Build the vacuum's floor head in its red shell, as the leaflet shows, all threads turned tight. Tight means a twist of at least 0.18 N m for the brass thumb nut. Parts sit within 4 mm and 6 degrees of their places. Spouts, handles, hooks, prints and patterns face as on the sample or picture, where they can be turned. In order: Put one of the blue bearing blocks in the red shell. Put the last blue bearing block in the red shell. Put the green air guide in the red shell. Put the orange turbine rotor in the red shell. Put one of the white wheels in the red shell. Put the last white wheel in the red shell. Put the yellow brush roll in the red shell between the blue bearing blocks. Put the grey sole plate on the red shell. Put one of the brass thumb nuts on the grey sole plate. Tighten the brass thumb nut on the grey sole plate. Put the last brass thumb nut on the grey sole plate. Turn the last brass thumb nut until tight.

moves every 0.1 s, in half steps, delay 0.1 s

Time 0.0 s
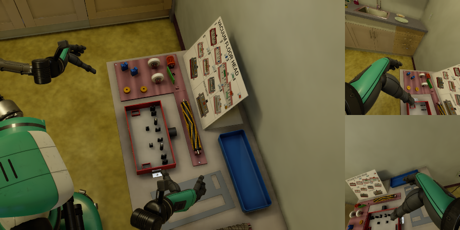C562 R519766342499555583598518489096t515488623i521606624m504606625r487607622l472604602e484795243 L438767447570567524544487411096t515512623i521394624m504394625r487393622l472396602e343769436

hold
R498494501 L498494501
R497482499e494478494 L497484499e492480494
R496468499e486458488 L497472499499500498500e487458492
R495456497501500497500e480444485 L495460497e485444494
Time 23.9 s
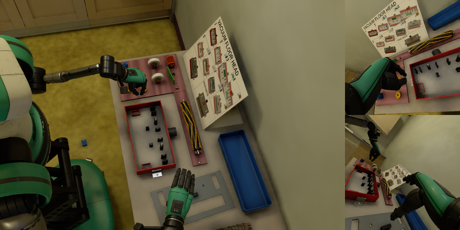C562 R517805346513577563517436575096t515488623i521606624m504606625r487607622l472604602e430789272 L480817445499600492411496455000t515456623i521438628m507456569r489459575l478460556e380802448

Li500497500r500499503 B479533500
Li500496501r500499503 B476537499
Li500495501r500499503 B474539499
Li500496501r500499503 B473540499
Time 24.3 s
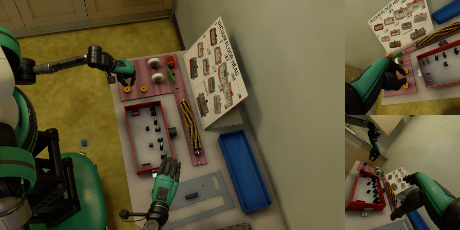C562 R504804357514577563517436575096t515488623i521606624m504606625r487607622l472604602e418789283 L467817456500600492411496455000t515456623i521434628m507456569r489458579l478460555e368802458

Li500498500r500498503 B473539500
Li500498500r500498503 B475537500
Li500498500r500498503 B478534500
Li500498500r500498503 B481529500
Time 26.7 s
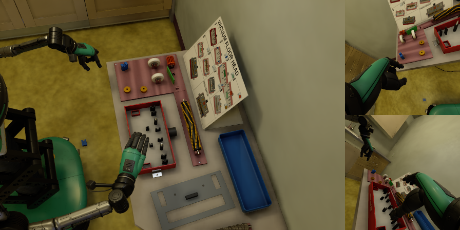C562 R479804378514577563517436575096t515488623i521606624m504606625r487607622l472604602e393789304 L426823475497599484418488445011t515456623i522404627m507456569r487424608l479460555e328803475

L436564496488480508500i501492498r499486501
L440570497489480510500i500493497r499485500
L444574497489480510500i500493497r499485499
L451578497488480508500i500493497r499487499
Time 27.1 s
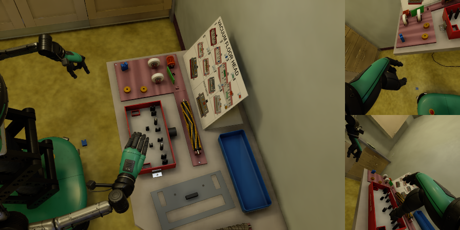C562 R479804378514577563517436575096t515488623i521606624m504606625r487607622l472604602e393789304 L411836474494596473428477435014t515456623i523396625m507456569r486407610l479460555e313800467

L457580497488480508500i501493497r499490499
L463584495488480508500i501493497r500492500
L465584497487480506500i501493497r500494500e483492493
L470586497487480506500i501493497r500495501e488492514
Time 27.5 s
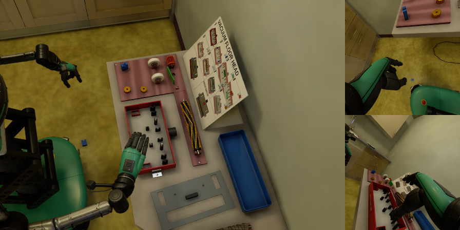C562 R479804378514577563517436575096t515488623i521606624m504606625r487607622l472604602e393789304 L401853472493593463440467427016t515456623i523394624m507456569r485392609l479460555e306798460

L472588499488480508500i500493497r500495500e498498507
L475588500488480508500i500493497r500495500
L478588497488480508500i500493496r500495500e513508496
L480588498488480508500i501493496r499495500e517508513
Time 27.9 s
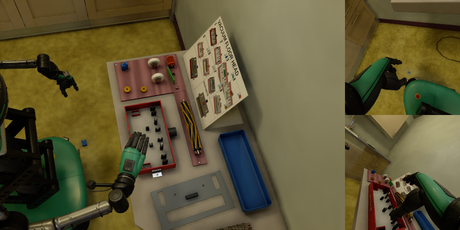C562 R479804378514577562517436575096t515488623i521606624m504606625r487607622l472604602e393789304 L395872472494588453453456423019t515456623i524387621m507456569r485385609l479460555e305797461

L483588499487480506500i501493496r499495500e524510509
L484590501487480506500r499495499e530516496
L487590498488480508500i501493496r500495499e537516503
L489590497488480508500i501493496r500495499e544516517
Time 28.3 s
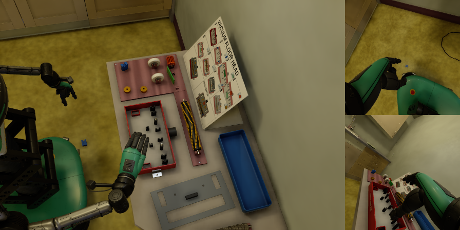C562 R479804378514577563517436575096t515488623i521606624m504606625r487607622l472604602e393789304 L391892471497583444468446422022t515456623i524381618m507456569r484379609l479460555e310800462

L489588499490482508500i501493496r500495499e549516514
L489578499492484507500i500494495r500495499
L493560498493486504500i500494495r500495498
L497532497i500493494r500495498
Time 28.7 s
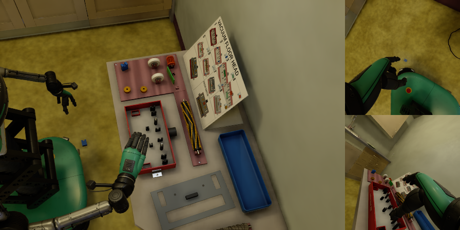C562 R479804378514577562517436575096t515488623i521606624m504606625r487607622l472604602e393789304 L388911471500578437482438424026t515456623i525374613m507456569r484372608l479460555e320803464

L497510499498498501500i501490491r499495498
Li501490491r499495498
Li501490490r499495497
Li501493493r500495497
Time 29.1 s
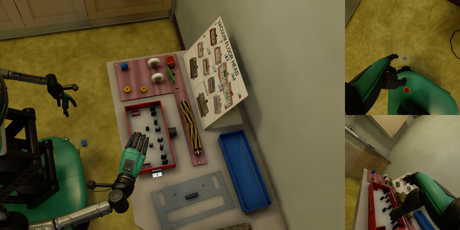C562 R479804378514577563517436575096t515488623i521606624m504606625r487607622l472604602e393789304 L388915470502576435485436424032t515456623i526361603m507456569r483364605l479460555e324804464

L500502500r500495496
R500498500 L500504500r500495497
Re501506497 L500506500i500499499r499496496e501508496
L500510500r499496497e500514494
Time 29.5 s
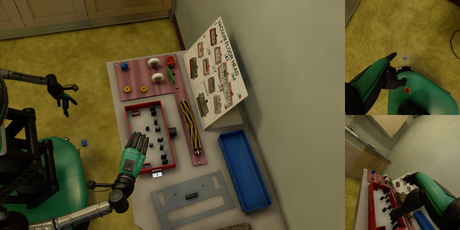C562 R479804378514577563517436575096t515488623i521606624m504606625r487607622l472604602e393789304 L388915470502576435485436424034t515456623i527356597m507456569r483359601l479460555e324804464

Re503512495 L500514500i500499499e498516494
R500496500e503512495 L500514500i500499499r500499499e501516496
Re504514492 L500518500e501520496
Re504516492 L500522500r500500499e499522498
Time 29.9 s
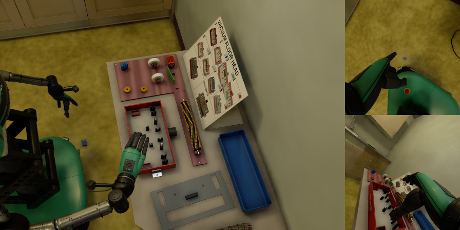C562 R479804378514577562517436575096t515488623i521606624m504606625r487607622l472604602e393791303 L388918470501576435485436424035t515456623i527355596m507456569r482355598l479460555e324808463

Re506520492 L500524500r500500499e499526498
Re506520492 L500526500e499528496
R501496502e508522491 L498530501501500502500e501530496
Re508524491 L498532501e501532496
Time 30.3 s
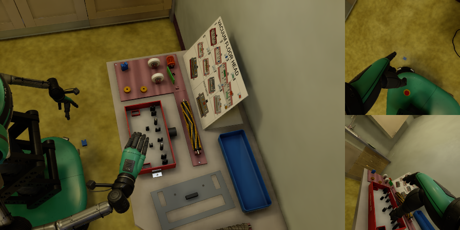C562 R479804378514577562517436575096t515488623i521606624m504606625r487607622l472604602e394795301 L387924470501576435485436424035t515456623i527355595m507456569r482355597l479460555e324813462

Re509526489 L500534500e499536496
Re509526489 L500536500e499538496
Re511528490 L500536500e499538496
R500496500e511528490 L500538500e499540496
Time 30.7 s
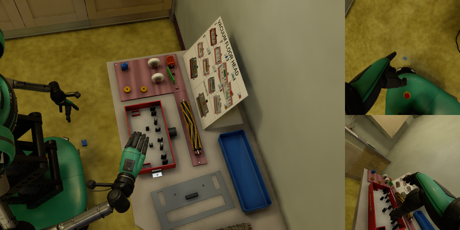C562 R479804378514577562517436575096t515488623i521606624m504606625r487607622l472604602e396800299 L387931470501577436485436424035t515456623i527355595m507456569r482355597l479460555e325821461

Re513530489 L498542501e499542496
Re513532489 L500542500e501542497
Re514530491 L500544500e501542497
R500496500e516530491 L500544500e503542497
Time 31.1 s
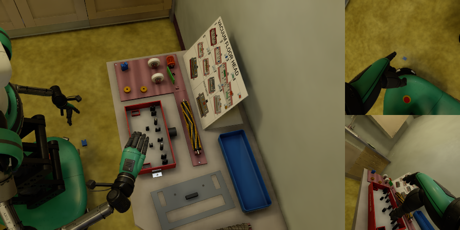C562 R479804378514577562517436575096t515488623i521606624m504606625r487607622l472604602e399807297 L387940470501576436485436424035t515456623i527355595m507456569r482355597l479460555e325830461

Re516530491 L500546500e503542497
Re516530492 L500546500e503544497
R498498501e518532492 L500546500e503544497
Re518532492 L498544501e501544497
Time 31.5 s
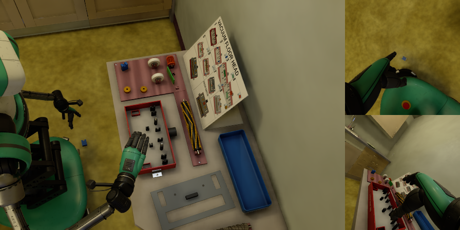C562 R479804378514577562517436575096t515488623i521606624m504606625r487607622l472604602e402813295 L387951470501576436485436424035t515456623i527355595m507456569r482355597l479460555e326839460

Re521532493 L498542501e501542497
Re521530493 L500542500e501542497
Re521530493 L500542500e501542497
R501500502502498499500e523530494 L500540500e499542496
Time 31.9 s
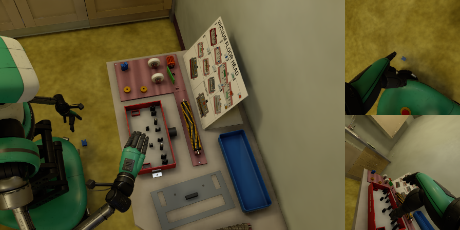C562 R479803378514577562517436575096t515488623i521606624m504606625r487607622l472604602e406820293 L387960470501576436485436424035t515456623i527355595m507456569r482355597l479460555e326848460

Re523530494 L500538500e499542496
Re523530494 L498540501e499542496
Re523530494 L498540501e499542496
R498500501e523530494 L500540500e499542496
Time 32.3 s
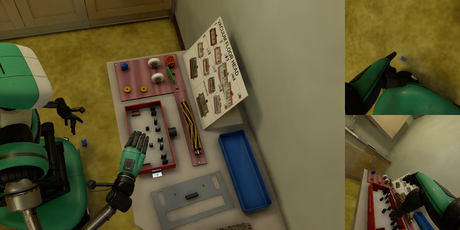C562 R479803378514577563516436575096t515488623i521606624m504606625r487607622l472604602e411826292 L387969470501576435485436424035t515456623i527355595m507456569r482355597l479460555e326858459

Re526528496 L500538500e499542496
Re526528496 L500536500e499540496
Re526526496 L500534500e497540497
Re525524494 L501532502e497540497
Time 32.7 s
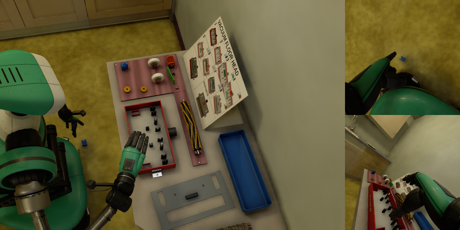C562 R479804378514577563517436575096t515488623i521606624m504606625r487607622l472604602e417832291 L387977470501576435485436424035t515456623i527355595m507456569r482355597l479460555e326866458

Re524522496 L500532500e497536497
Re520518498 L502528499e499530496
R498500501e516514497 L503524501e501526496
Re514512498 L501522502e503524497
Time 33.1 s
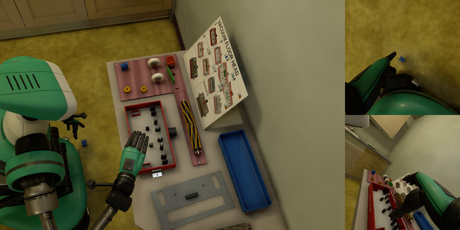C562 R479804378514577562517436575096t515488623i521606624m504606625r487607622l472604602e422837290 L387984470501576435485436424035t515456623i527355595m507456569r482355597l479460555e325874457

Re512512498 L500520500e501520497
L500518500e501516497
R500504500 L500516500e501514497
L502512499502500499500e503512495
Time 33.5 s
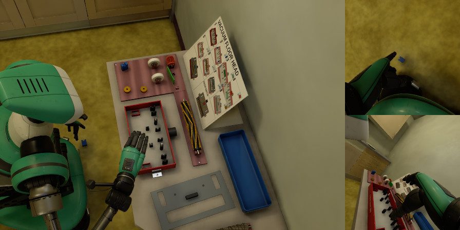C562 R479804378514577563517436575096t515488623i521606624m504606625r487607622l472604602e425839289 L387989470501576435485436424035t515456623i527355595m507456569r482355597l479460555e326880456

L500508500e501508496
L500504500e501504497
Le501502497
hold
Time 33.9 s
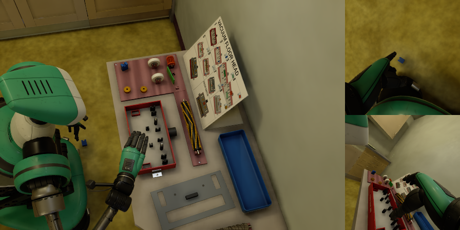C562 R479804378514577563517436575096t515488623i521606624m504606625r487607622l472604602e426840289 L388990470501577436485437424035t515456623i527355595m507456569r482355597l479460555e326881456

R503502501
hold
hold
L509536495497488503500i500499499e522518516
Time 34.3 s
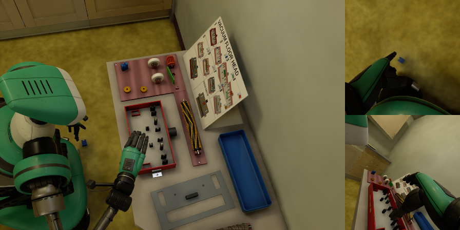C562 R479804378514577563517436575096t515488623i521606624m504606625r487607622l472604602e426840289 L388990470501577436485437424035t515456623i527355595m507456569r482355597l479460555e326881456

L518570492492476509500e548534531
L522582491491470511500e561540537
L522580489493470511500e567538537
L520582489493472511500e574536535
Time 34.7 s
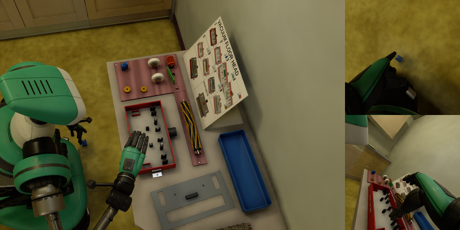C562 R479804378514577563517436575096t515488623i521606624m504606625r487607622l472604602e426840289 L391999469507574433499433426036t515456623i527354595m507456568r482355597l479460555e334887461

L520578489492474509500e584532531
L510562492496484508500e572522527
L502540499
L498520501
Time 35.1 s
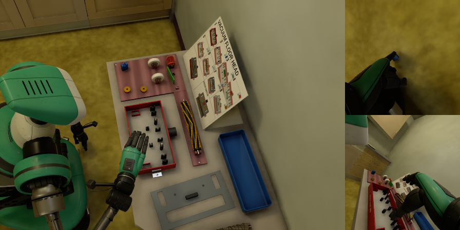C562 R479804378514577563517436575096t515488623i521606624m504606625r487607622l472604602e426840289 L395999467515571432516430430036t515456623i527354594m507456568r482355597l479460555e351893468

hold
hold
L497500499
hold
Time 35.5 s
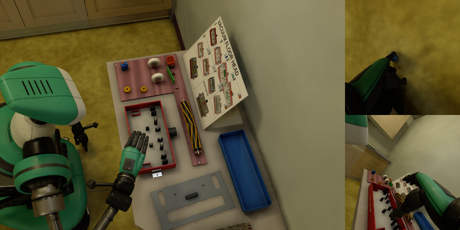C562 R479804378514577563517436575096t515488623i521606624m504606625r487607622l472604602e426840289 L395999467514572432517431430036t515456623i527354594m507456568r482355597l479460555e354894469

hold
L499502498
hold
L499502498
hold
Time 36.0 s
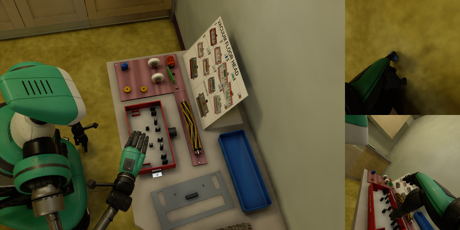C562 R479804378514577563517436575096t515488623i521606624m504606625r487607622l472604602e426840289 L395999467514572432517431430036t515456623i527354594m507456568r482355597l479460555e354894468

hold
hold
L497504505
L497510509
L498514507
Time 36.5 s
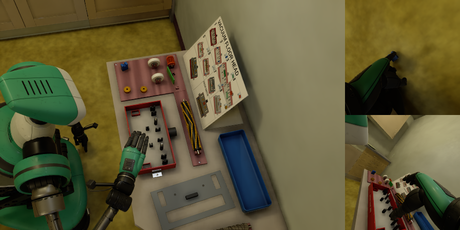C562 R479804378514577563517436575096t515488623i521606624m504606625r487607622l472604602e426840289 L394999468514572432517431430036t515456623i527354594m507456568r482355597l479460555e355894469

L498516501
L499516498
L499514498
L502510499
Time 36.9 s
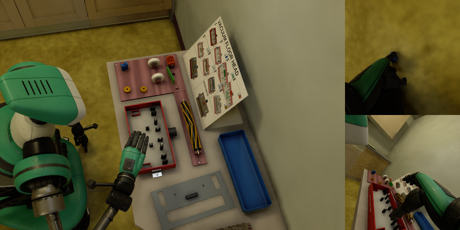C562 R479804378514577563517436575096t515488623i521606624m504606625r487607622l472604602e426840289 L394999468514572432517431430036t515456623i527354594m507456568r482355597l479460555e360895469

L500508500
hold
L500502500
hold
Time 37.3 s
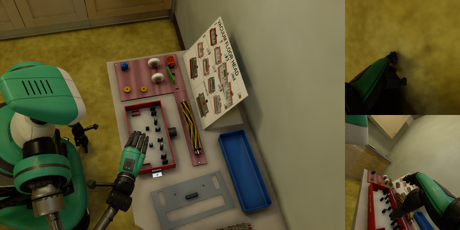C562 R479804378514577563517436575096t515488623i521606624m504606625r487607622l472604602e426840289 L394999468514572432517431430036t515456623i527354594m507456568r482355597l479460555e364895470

hold
L500502500
hold
L500502500499500498500
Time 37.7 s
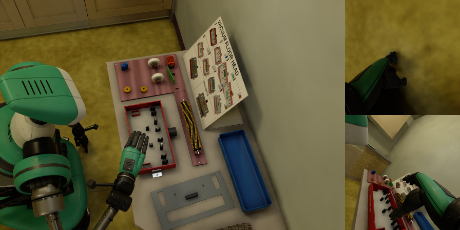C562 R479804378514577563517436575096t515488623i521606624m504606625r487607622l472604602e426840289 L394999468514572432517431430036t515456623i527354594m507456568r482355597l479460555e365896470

hold
hold
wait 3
L501498502
hold
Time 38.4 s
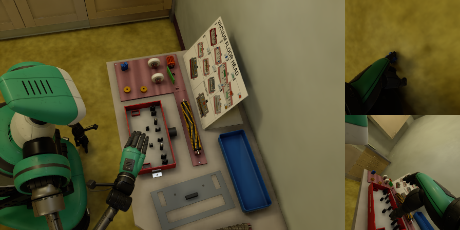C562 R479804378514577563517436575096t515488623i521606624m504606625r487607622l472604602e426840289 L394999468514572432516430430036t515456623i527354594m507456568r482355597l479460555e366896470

hold
hold
Li498508509r502508508
Li497507508r503509509
Li497506507r503509509
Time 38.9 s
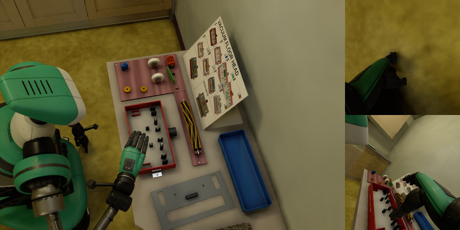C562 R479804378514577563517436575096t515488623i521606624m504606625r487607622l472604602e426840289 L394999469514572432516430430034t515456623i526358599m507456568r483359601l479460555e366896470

Li498504504r503510508
Li497504504r504510507
Li496504504r505510507
Li496503503r505511506
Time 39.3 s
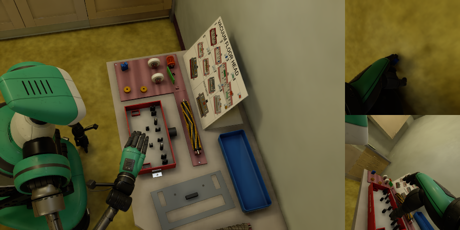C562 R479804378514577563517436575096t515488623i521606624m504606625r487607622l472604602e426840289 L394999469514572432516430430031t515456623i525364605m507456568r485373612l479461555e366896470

Lr505511506
Lr505511505l500499500
Lr504510504
Lr502506503
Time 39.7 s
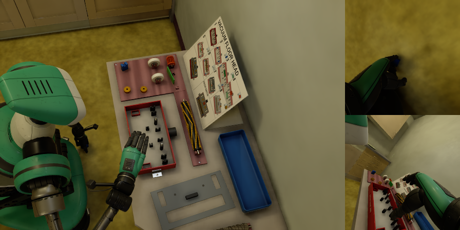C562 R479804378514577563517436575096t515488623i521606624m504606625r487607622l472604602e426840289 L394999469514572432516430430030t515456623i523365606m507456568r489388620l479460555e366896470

Lr500499500
Li498502501r497492497
Li501504503r498490496
Li503502502r499488495
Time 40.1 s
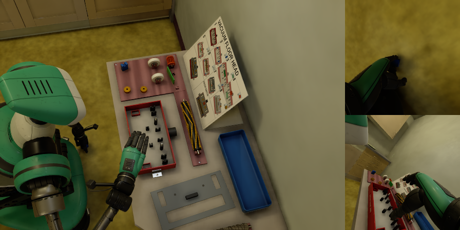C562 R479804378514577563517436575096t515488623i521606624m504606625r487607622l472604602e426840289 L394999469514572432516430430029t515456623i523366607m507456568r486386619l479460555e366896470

Li505503503r502489494
Li504502502r503489493
Li502498498r504489493
Li498496496r504489492
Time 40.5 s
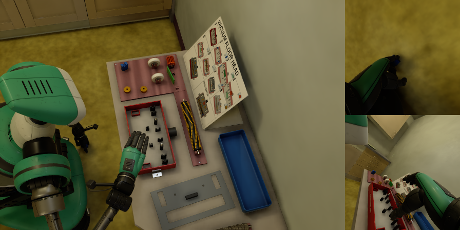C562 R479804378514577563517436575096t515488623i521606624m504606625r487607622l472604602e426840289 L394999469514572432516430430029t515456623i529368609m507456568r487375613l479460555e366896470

Li493496496r503490492
Li492496496r501490492
Li492496496r500492493
Li492496496r500495496
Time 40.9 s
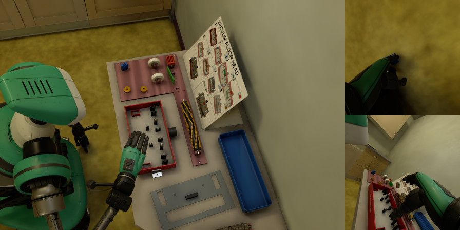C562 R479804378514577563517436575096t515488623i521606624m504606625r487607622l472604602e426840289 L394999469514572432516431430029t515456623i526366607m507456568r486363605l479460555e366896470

Li492496496r502499499
Li493496496r504504504
Li495496496r507507507
Li497496496r507507506
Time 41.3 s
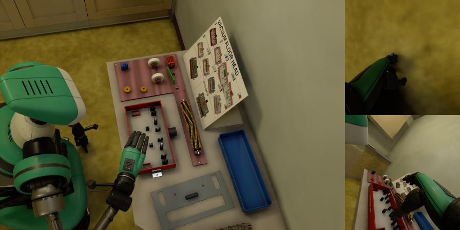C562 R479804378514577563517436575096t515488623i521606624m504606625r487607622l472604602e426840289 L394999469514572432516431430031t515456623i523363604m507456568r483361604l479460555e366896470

Li498497497
Li499501500r506502501
Li499503503r504497498
Li498503503r503496497
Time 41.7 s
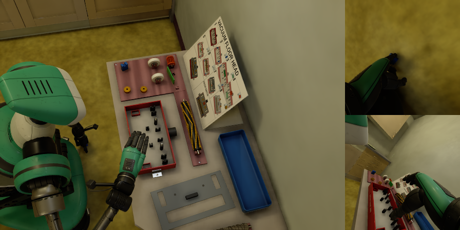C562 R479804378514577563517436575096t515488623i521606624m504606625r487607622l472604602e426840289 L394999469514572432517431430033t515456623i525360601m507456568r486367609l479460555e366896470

hold
Lr503496496
Li498501501
Li498502501
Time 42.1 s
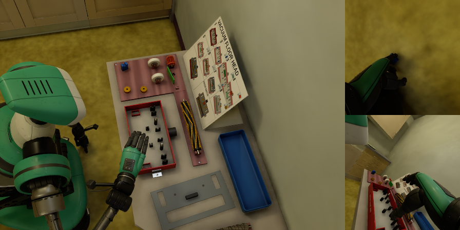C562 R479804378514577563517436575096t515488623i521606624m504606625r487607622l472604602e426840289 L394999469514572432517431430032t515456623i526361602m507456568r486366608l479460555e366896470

hold
Li498502501
hold
L500498500
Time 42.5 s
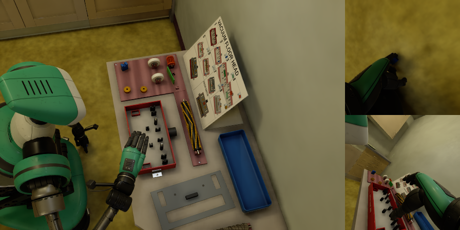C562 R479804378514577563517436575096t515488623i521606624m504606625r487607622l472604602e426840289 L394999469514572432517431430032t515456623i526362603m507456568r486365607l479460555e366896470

L500496500
L500492500r503500500
L499488503i498501500r503503502
L499484503r504504503
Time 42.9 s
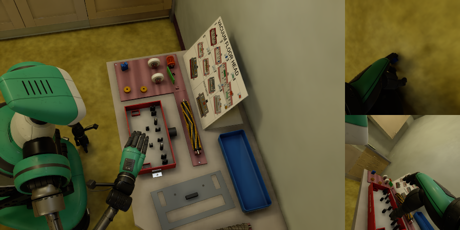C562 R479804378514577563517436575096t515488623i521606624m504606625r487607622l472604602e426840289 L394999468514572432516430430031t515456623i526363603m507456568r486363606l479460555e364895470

L498480501
L500476500r503500500
L501472502r503498499e458490505
L501474502500500500500i498501500e465490509
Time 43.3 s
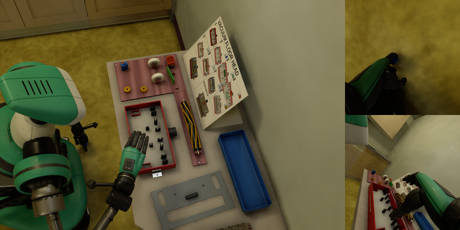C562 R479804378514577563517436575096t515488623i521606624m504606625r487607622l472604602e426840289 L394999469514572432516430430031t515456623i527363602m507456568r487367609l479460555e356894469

Le482494508
Lr503501501
L500500500r503502501
Lr503502501
